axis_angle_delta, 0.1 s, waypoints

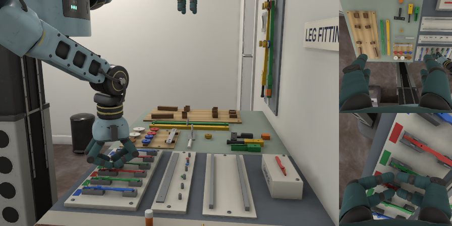R 278 -246 10, -4 8 -100, 89 45 0, 2, tips 19 -9 109, 19 9 108, -19 9 109, -19 -9 109. L 434 125 409, 0 0 -100, 0 -100 0, 112, tips 19 66 131, 19 -66 131, -19 -66 131, -19 66 131. Base. Camera 515 -957 316, -13 97 -23, 99 13 -1

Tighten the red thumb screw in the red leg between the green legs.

right position: 0.0 0.0 0.0; rotation: 0.07 -0.24 0.97 1.8; gripper: 0.8; thumb: 0.0 -0.3 0.1; index: 0.0 0.3 0.1; middle: 0.0 0.3 0.0; ring: 0.0 -0.3 0.0
left position: 0.0 0.0 0.0; rotation: -0.35 -0.93 0.09 0.1
base: 0.0 0.0 0.0
